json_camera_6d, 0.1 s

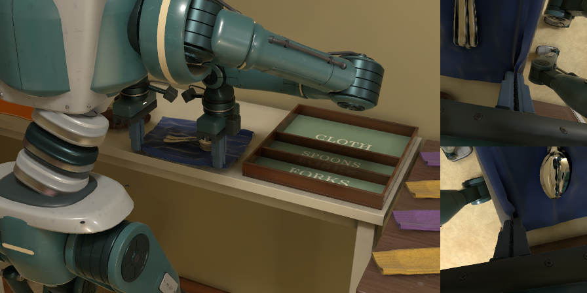R -3 31 1442, 0 88 48, 46 -43 78, 2. L -188 -7 1515, -1 88 48, -43 43 -79, 3. Base. Camera 719, 1 -89 -46
{"right": {"position": [-0.003, 0.031, 1.442], "rotation": [-0.887, -0.218, 0.407, 0.462, -0.428, 0.777], "gripper": 0.002}, "left": {"position": [-0.188, -0.007, 1.515], "rotation": [0.901, 0.213, -0.378, -0.433, 0.431, -0.791], "gripper": 0.003}, "base": [0.000, 0.000, 0.000]}

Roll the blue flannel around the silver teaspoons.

{"right": {"position": [-0.002, 0.022, 1.440], "rotation": [-0.891, -0.221, 0.398, 0.453, -0.500, 0.738], "gripper": 0.005}, "left": {"position": [-0.186, -0.018, 1.512], "rotation": [0.901, 0.209, -0.380, -0.432, 0.498, -0.751], "gripper": 0.005}, "base": [0.000, 0.000, 0.000]}
